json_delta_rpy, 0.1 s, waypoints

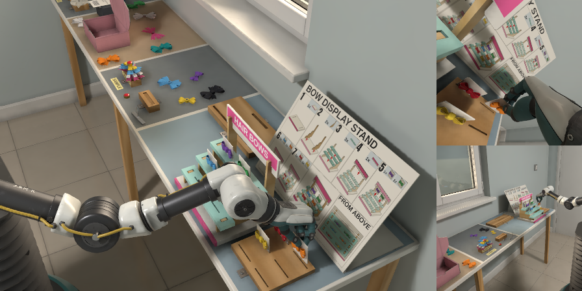R 677 -604 854, 14 -34 -93, 97 -13 20, 0, tips 15 39 124, 24 51 126, 7 52 125, -10 40 58, -21 41 53. Base. Camera 111 -1070 1735, 44 62 -64, 82 -58 0

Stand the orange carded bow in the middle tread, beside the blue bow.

{"arm": {"position": {"x": -0.9, "y": -0.4, "z": 9.2}, "rotation": {"roll": 0.4, "pitch": -0.3, "yaw": 0.5}, "thumb": {"thumb_x": 0.9, "thumb_y": 10.8, "thumb_z": -4.1}, "index": {"index_x": -1.7, "index_y": -5.7, "index_z": -2.1}, "middle": {"middle_x": -0.6, "middle_y": -5.0, "middle_z": -2.4}, "ring": {"ring_x": 0.0, "ring_y": 1.0, "ring_z": -1.4}, "little": {"little_x": 0.2, "little_y": 0.5, "little_z": -1.1}}, "base": {"forward": -0.4, "left": 0.1, "turn_left": 0.0}}
